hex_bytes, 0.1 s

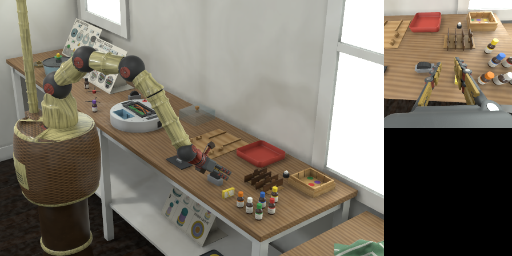R 142 1286 2289, 58 64 51, 65 1 -76, 37. Base. Camera 1400, 0 42 91, 100 0 0

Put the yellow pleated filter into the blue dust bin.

7FB8698367A5847845B91800800800
